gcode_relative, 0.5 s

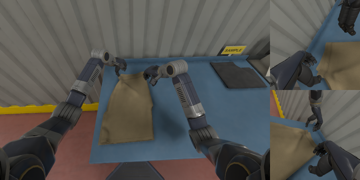R 576 -89 920, 12 1 -99, 78 62 9, 44, tips 15 17 125, 21 76 125, 4 76 125, -12 77 121, -28 79 109. L 674 93 901, 5 0 -100, -85 53 -4, 44, tips 15 -17 124, 21 -76 126, 4 -76 125, -12 -77 121, -28 -79 109. Base. Head 0 53. Camera 109 0 1447, 60 0 -80, 0 -100 0

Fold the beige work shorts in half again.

T1 G91 G1 X52.7 Y15.4 Z-6.4 A-0.2 B2.0 C-0.5 S44.4
T2 G91 G1 X-3.1 Y-2.5 Z-7.7 A0.0 B0.8 C-0.5 S44.4
